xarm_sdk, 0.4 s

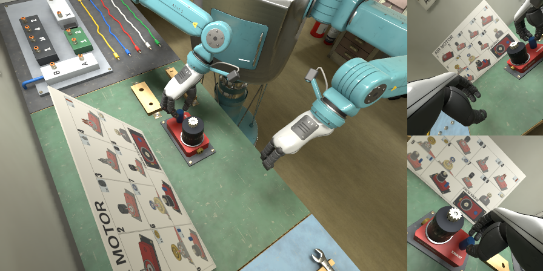R 501 -30 85, 1 1 -100, 81 -59 0, 18, tips 11 29 124, 22 62 126, 4 62 125. L 556 248 139, 0 0 -100, -86 51 0, 29, tips 15 -25 124, 24 -69 126, 7 -69 125. Base. Camera 879 171 621, -52 -17 -84, -42 91 8
right.set_servo_cartesian([501.0, -30.1, 84.6, 179.8, -0.5, 53.7])
right.set_gripper_position(159)
right.move_thumb(11.1, 29.1, 123.9)
right.move_index(22.5, 61.8, 125.8)
right.move_middle(3.5, 62.3, 125.4)
left.set_servo_cartesian([556.3, 247.8, 139.4, 179.9, 0.1, -120.4])
left.set_gripper_position(255)
left.move_thumb(15.4, -25.3, 124.2)
left.move_index(23.6, -69.0, 125.8)
left.move_middle(6.5, -69.1, 125.3)
base.move(0.0, 0.0, 0.0)

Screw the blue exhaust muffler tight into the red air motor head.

right.set_servo_cartesian([499.2, -75.5, 136.3, 180.1, 0.1, 53.1])
right.set_gripper_position(272)
right.move_thumb(13.6, 23.0, 123.9)
right.move_index(22.0, 69.3, 125.8)
right.move_middle(3.5, 69.0, 125.5)
left.set_servo_cartesian([556.2, 247.9, 139.5, 179.9, 0.1, -120.4])
left.set_gripper_position(253)
left.move_thumb(15.5, -25.2, 124.2)
